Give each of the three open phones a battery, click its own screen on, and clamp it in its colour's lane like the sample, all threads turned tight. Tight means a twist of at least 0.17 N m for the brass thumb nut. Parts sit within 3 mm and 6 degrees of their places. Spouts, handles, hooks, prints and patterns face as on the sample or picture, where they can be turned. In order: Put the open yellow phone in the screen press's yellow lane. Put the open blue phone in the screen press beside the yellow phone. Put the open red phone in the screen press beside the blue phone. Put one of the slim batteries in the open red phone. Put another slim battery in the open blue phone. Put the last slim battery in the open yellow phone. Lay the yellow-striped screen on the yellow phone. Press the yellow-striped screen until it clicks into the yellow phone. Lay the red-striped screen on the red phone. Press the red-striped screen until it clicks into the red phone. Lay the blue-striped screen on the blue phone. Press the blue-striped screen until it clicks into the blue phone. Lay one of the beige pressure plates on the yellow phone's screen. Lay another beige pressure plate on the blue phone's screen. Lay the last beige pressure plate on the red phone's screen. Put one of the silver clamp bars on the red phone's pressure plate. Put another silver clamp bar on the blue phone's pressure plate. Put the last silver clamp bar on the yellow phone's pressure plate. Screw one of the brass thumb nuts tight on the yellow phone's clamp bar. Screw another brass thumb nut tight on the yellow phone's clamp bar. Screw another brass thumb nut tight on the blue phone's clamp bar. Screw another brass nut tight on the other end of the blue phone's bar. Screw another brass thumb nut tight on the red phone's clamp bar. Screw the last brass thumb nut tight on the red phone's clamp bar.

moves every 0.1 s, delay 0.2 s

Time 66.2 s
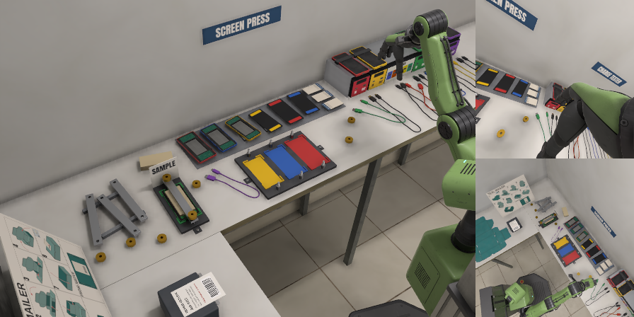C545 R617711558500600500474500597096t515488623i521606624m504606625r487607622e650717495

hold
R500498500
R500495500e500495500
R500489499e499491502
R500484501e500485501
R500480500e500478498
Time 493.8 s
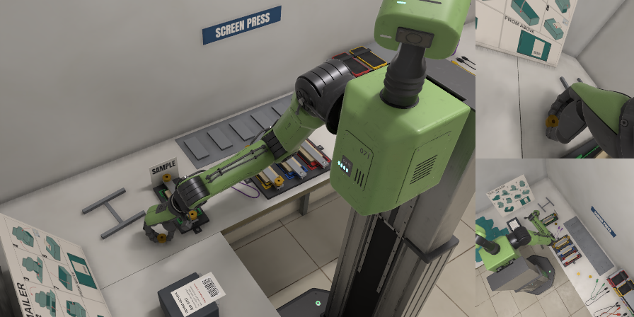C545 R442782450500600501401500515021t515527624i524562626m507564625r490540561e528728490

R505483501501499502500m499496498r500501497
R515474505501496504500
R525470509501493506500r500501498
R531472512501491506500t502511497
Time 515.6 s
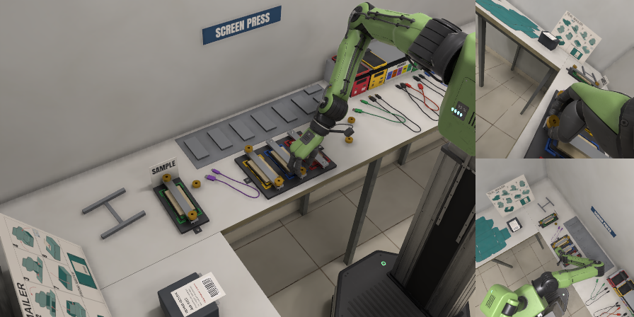C545 R549773507499600499415499447021t510528624i523564625m504564625r490542556e597681574

Rt504493500i501506500m501507500r500499504
Rt505494500i501504500m502505500r500499505
Rt504497501r500498506
Rm502500500r500499505
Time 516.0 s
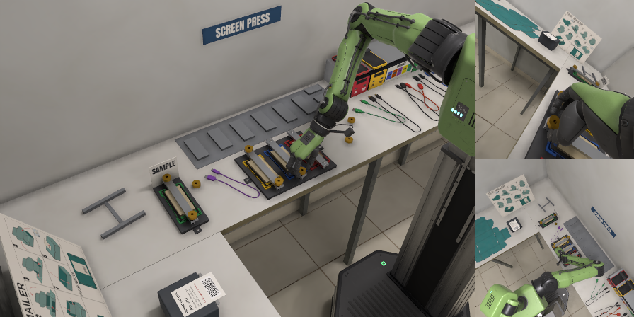C545 R549773507499600499415499447032t512523624i523570625m504570625r490541559e596682574

R500499500t500501500r500500504
R500499501t500501500
hold
hold
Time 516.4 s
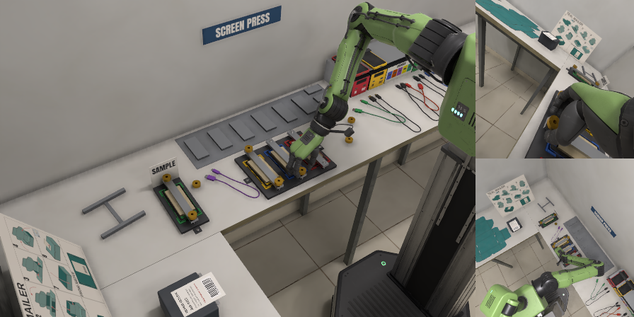C545 R549773507499600499415499447035t515521624i523571625m506571625r490540565e596681574

hold
R499497500502503500500
R499494500504506500500
R498491499504508500500
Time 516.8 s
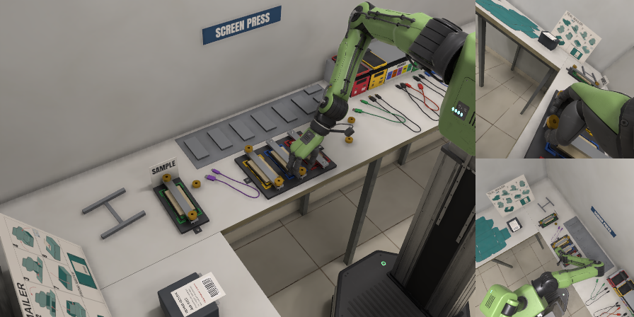C545 R549773508499600500415499448034t515522624i523571625m506571625r490540566e597681574

R497489500503509500500
R499492500501508499500
R502497500499506498500
R502502501498506499500
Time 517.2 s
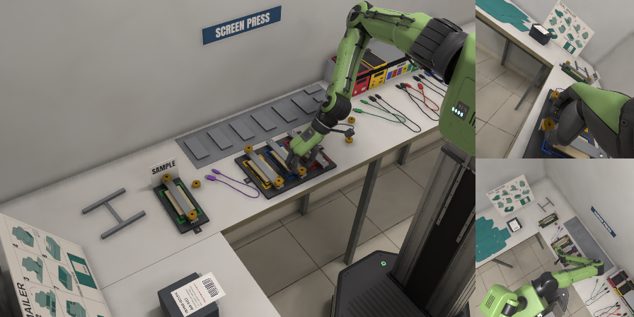C545 R548770508499600504410501457034t515522624i523571625m506571625r490540566e595681574

R501505501498507500500
R501509501498507501500
R500512500498506501500
R500507497499503501500
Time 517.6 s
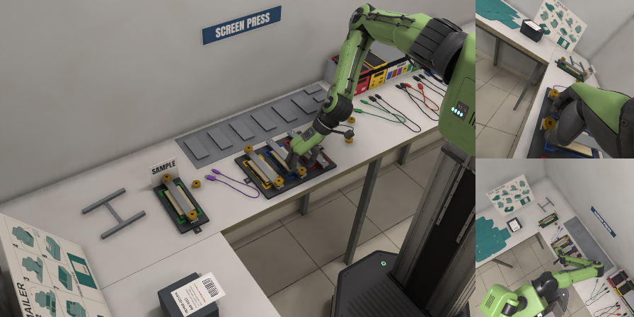C545 R549770508501600501405501468034t515522624i523571625m506571625r490540566e597683574

R499501494500500502500
R498499492500499502500
R497499491499500502500
R495499489498501503500
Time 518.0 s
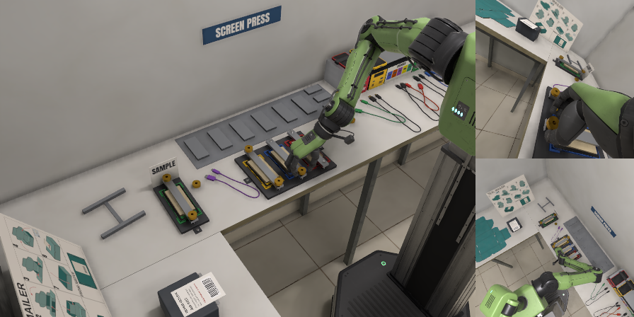C545 R548773507498600500404499471034t515522624i523571625m506571625r490540566e606692572

R491499488499501504500
R482499490500501505500
R476499496500501505500t500501500
R478500510500497503500
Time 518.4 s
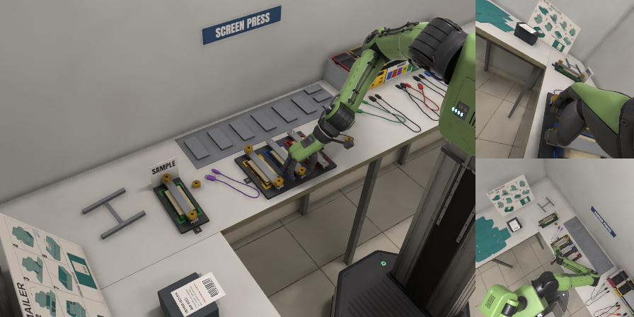C545 R545772502494600499404493472035t515521624i523571625m506571625r490540566e610699569

R485501522499493500500
R501502524501492495500
R516502517503493493500
R523501503503494495500
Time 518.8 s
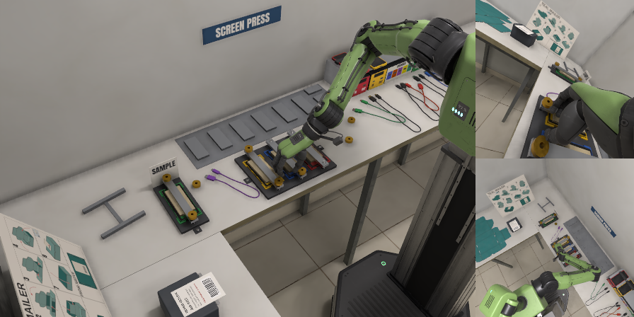C545 R537772507491600498406491466033t516523624i523571625m506571625r490540566e603694570

R524499492502493497500
R521497487500490499500
R514494487500488500500t503500500
R506491491502487500500
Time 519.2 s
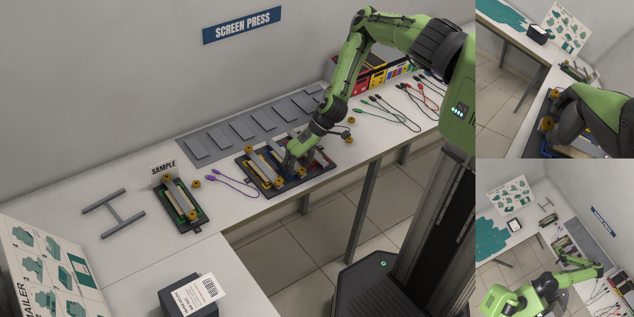C545 R546773509498600501409498458034t513522624i523571625m506571625r490540566e599684574

R500490496504487499500
R498494503507487498500
R497498508509486497500
R498502506505486498500t499500500
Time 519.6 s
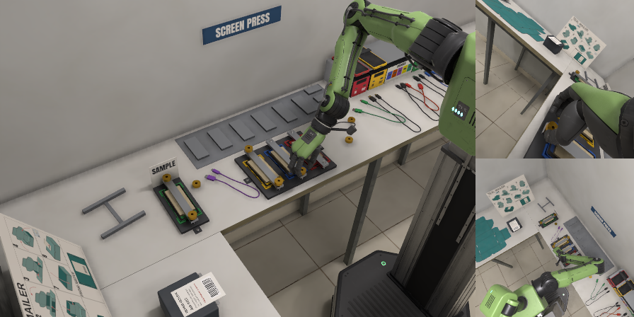C545 R549769505498600504421501439034t516522624i523571625m506571625r490540566e592678574

R500504503500486498500
R501506502496488499500
R500507501494491501500
R500508501493493502500
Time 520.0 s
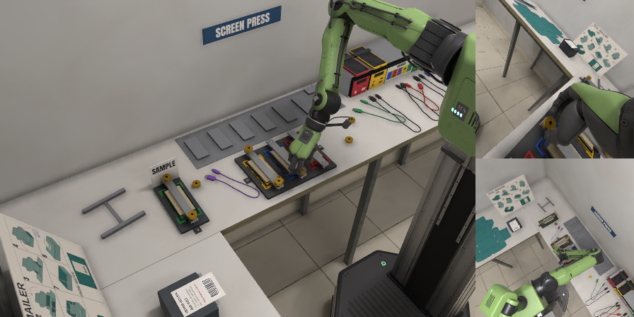C545 R549770508499600510433507426034t515522624i523571625m506571625r490540566e579668571

R500507501493494502500
R501503501495496501500
hold
R500500500
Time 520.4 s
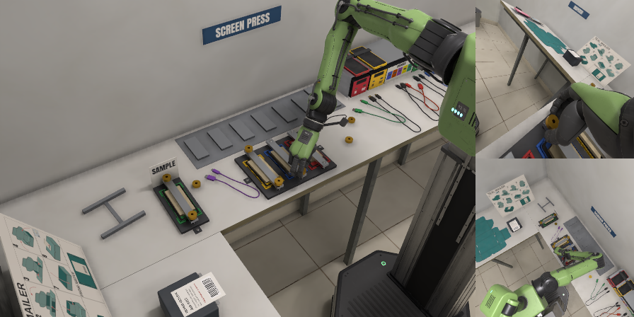C545 R549773508496600499444497417034t515522624i523571625m506571625r490540566e585672573

Rt500504500i500497500m500497500
Rt500512500i500490500m500489500
hold
Rt501503499i500499500m500499500
Rt502513495i499496498m500495497r500500499
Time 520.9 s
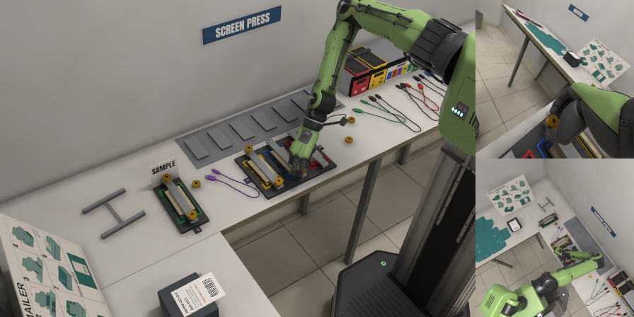C545 R549773508496600498444496417031t515524624i523569625m506569625r490540566e586672573

Rt503526489i498490496m499489494r500500497
Rt504534485i498485494m499484492
Rt503531487i498485495r500500497
R500499498500501500500t504531486i498483494m500484493r500500497
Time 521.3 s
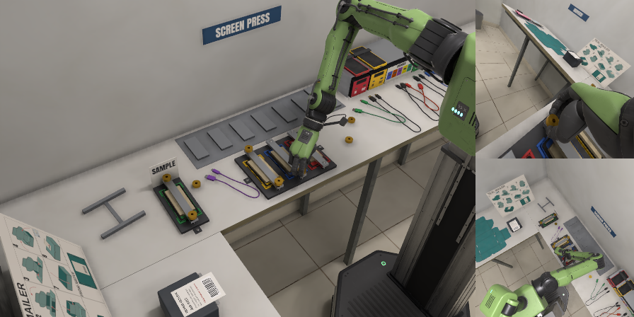C545 R549773508496600498444496417020t515530623i524565625m506565625r490541565e586672573

R500499498501508498500
R500499498501515497500t504532486i497484495r500500497
R500500498500518498500r500501497
R501500498500518499500
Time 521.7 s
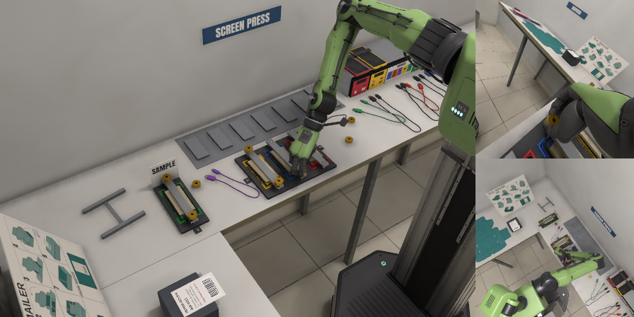C545 R549773508498600499440497420018t515531623i525564624m506564624r490541561e586672573

R501499498500518500500
R500500498500518500500t510532486r500501498
R500499499500519500500
R500499499501519500500
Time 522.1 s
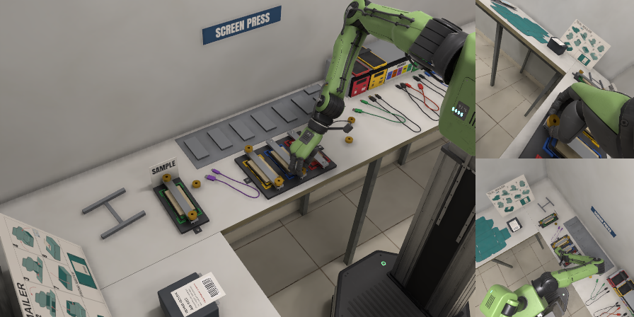C545 R549773508499600499423499436017t510531623i524563625m506565625r490541558e594679574

R500499499501518500500t514532486r500501499
R500499499500518500500
R500499499500519499500
R500499498500519499500t516533486m499484493
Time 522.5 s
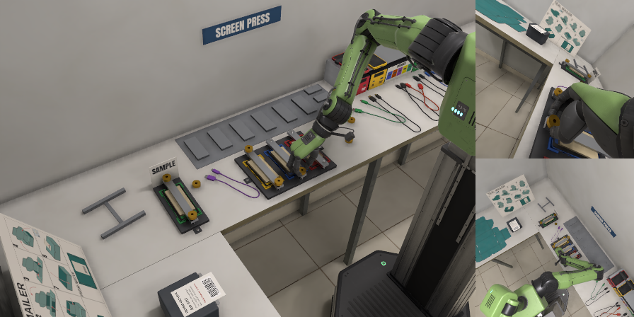C545 R549773508499600500407499463017t508532623i524562625m507564624r490542556e603688573

R499499498500518499500
R499499498500518498500t517533485
R499499499500519498500
R499499499499519498500t519533485
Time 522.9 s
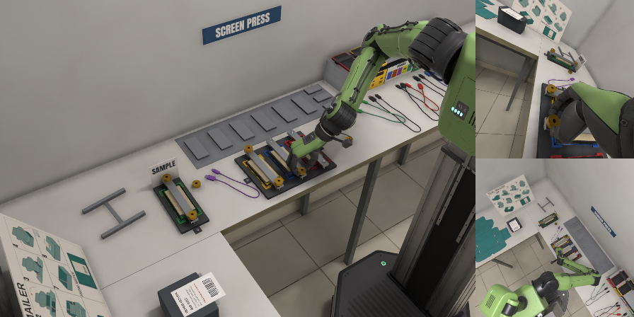C545 R549773508501600500400501490017t508531623i524562624m507564624r490543556e611698569

R499499498499519498500
R499499498499518498500t520534484i497486494
R500499498499511499500
Rt522534484i497485494m498483493
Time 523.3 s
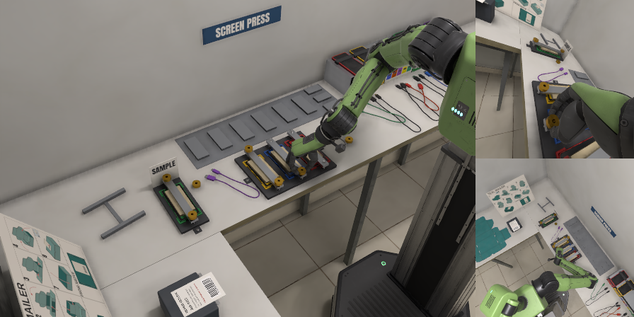C545 R549774508504600498402504518017t507531623i524562624m507564624r490543556e615707563

hold
R499499496500501500500t522533484i496483493m499486493
hold
Rt515526490i497487495m500491496
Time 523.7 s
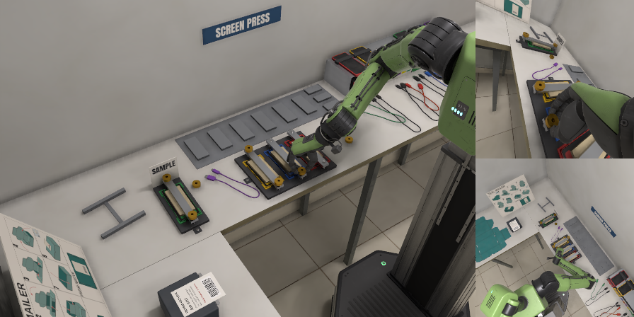C545 R549774508505600497404506527015t508532623i525563624m506562624r490543556e615709562

R499498497t506509498i499495499m500497499
Rt500499500i500501500m500501500
R500499498500500500500t500498500i500502500m500502500
R500499498500497501500t501497500i500504500m500503500
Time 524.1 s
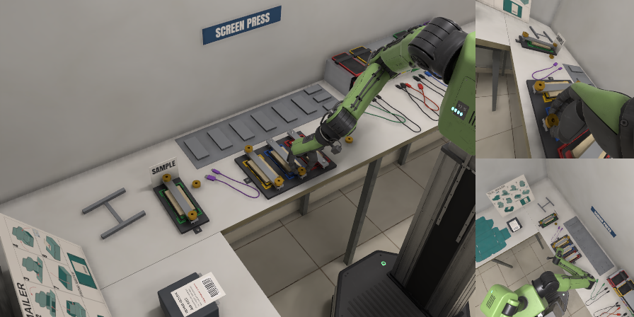C545 R549774508505600497404506527015t508532623i525563624m506561624r490543556e615710562

R500499499501486502500t502496500i500504500m500503500
R500500499502474503500t506491501i499507501m500507501r500498504
R500500500502468504500t508492501i499504501m501508501r500499505
R501500500501467503500t506496501m501505501r500499506
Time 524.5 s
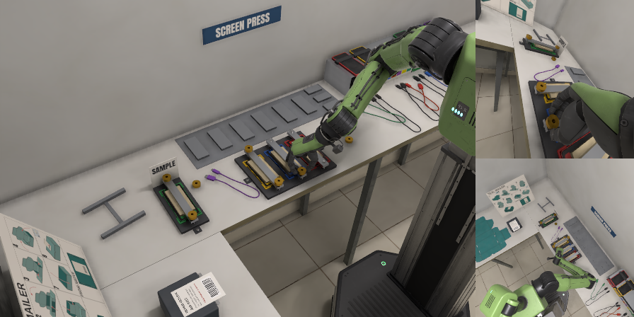C545 R549773508504600497403505523022t506529623i525566625m506565624r490543556e614707564

R501500500500467502500i499500500r500499506
R500501500499467501500m500499500r500499505
R500501500499467500500r500499504
R500500499499468500500
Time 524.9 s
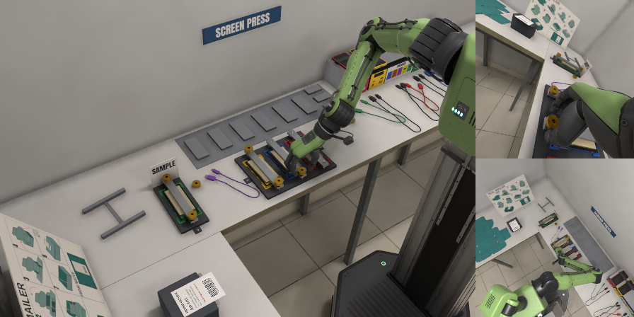C545 R549773508499600500405499470035t514521624i524571625m507572625r490541562e605690573

R500500499499468502500
R501500500499470503500t501504500i500496500m500496500
R501500500500481502500t501512500i500488500m500488500
hold
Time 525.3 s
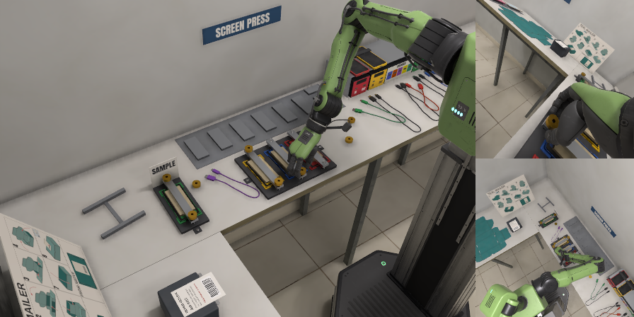C545 R548774508498600499427498432035t514522624i524571625m506571625r490540566e590675574

Rt500504499i500498499m500498499
Rt502515495i498495497m500496497r500500498
Rt503528489i498489495m499490494r500500497
Rt504534485i497484494m499485493
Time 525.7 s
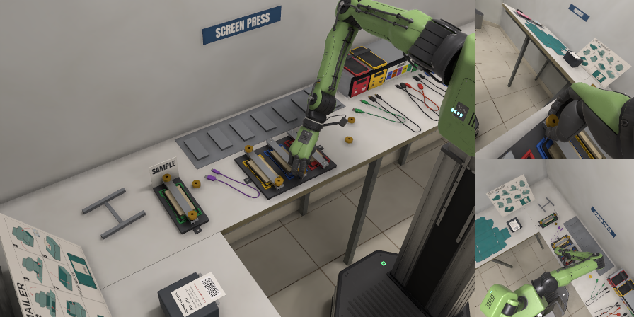C545 R548774508496600498444496417021t515527625i524563626m506563626r490540566e586672573

R500499499r500500497
Rt505533486i497482494m499484493r500500497
hold
R500499499500502500500r500500497
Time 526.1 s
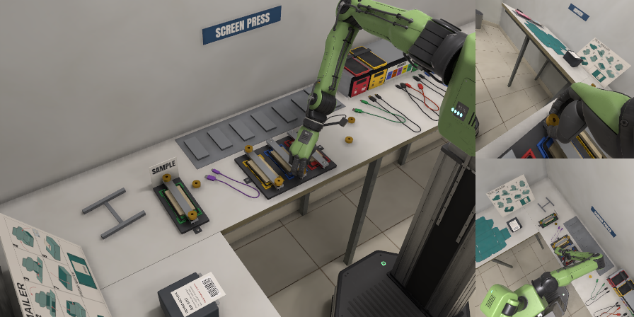C545 R549774508496600498444496417018t514531623i523564625m506563624r490540563e586672573

R500499498500512498500m500485494
R500499498500522497500
R500499498500527498500t508534485r500501497
R500499498500526499500
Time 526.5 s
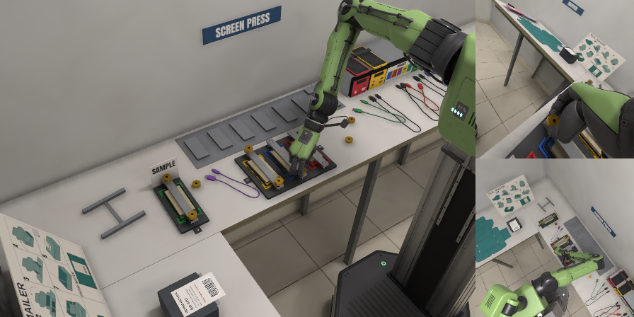C545 R549774508498600499434498425018t511530624i523563625m505563625r490541559e587673574

R500499498500516500500
Rt515534485i498486495m500483492r500501499
hold
hold
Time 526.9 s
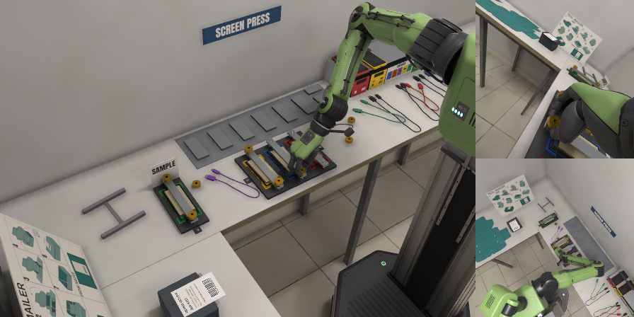C545 R549774507499600499415498447018t507530623i523561624m505564625r490542556e597682574

R499499500501510500500
R499499500501520499500
R499499500500524499500
R499499500501523499500i497488495m501481491r500501500
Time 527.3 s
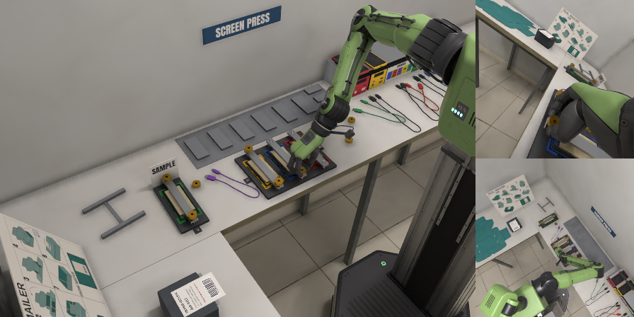C545 R549773507499600499411499455017t514530624i524559624m505565625r490542556e599684574

R498499500501523499500
R498499500500524498500
R498499501499524497500t513534485
R498499501499523497500
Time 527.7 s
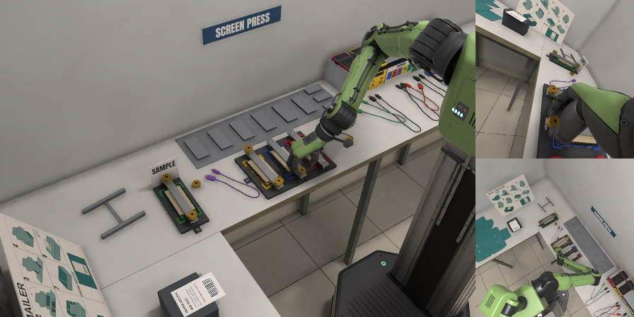C545 R549773507501600500401501488017t509531623i525559624m507565625r490543556e610697570

R498499502499524497500t518534484m497480490
R498499503499522497500t516526491i497492497m498484493
R499499501499514498500t506509498i499496499m500495499
R500499500t500499500i500499500m502503501
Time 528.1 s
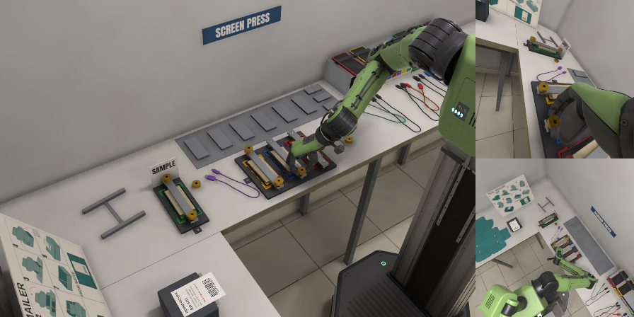C545 R548774507504600497402504519017t506531623i525560624m507565625r490543556e615708563

R501499500t500498500i500500499m501504501
R501500501t501498499i500502499m501505500
Rt501497500i500503499m500505500
R501500501t505492501i500508501m499507500r500498504
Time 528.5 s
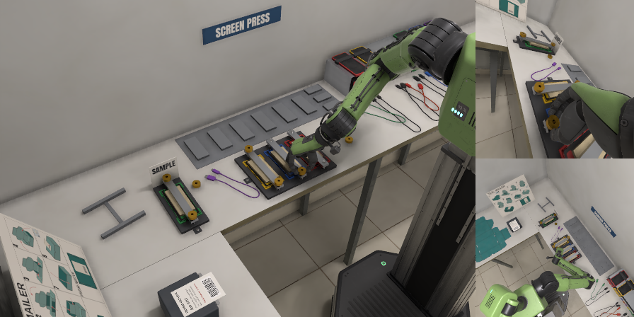C545 R548773508505600496405506530021t505528623i525562625m508566626r490543556e615711561

Rt507494501i499509501m499507500r500499505
Rt507497501m498506500r500499505
R500500500500498500500i499503500r500499506
R500500500501486502500t502501500i499500500
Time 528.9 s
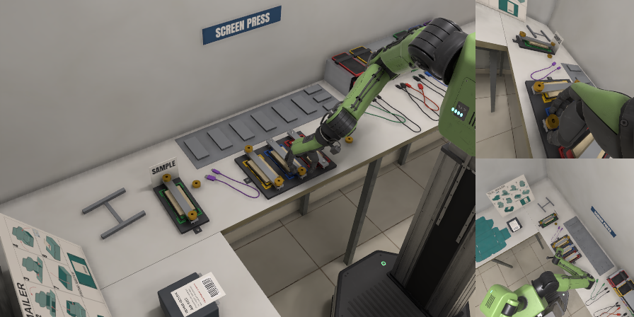C545 R549773508505600496405506530036t511521624i525570625m507574625r490542560e615710561

R500500500502473503500t501501500m499501500r500499504
R501500500502467504500t501500500m500497500
R501500499501466503500m500495500
R501500499500466502500
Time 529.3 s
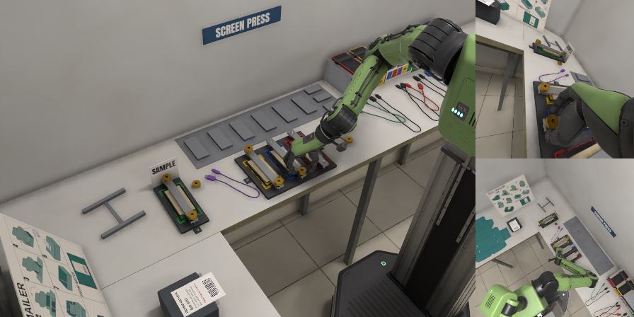C545 R548773508502600499400502504037t514522624i523571625m506576625r490541565e613704566

R501500500499466501500
R500500500499466500500
R500500499500467500500
R500499499499467501500
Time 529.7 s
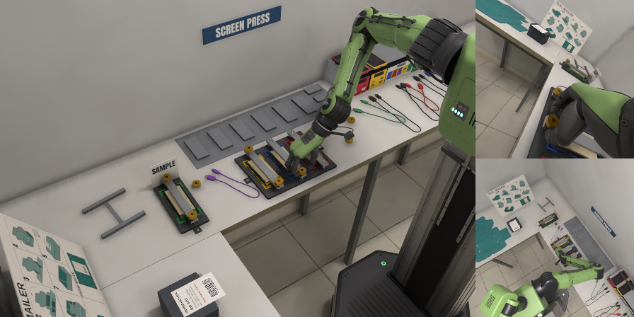C545 R549773508499600500409500459034t515522624i523571625m506571625r490541566e600685574

R501499500499469502500t500503500i500497500m501496500
R501499500499481502500t500511500i500489500m501488500
hold
Rt500510500i500493500m500495500
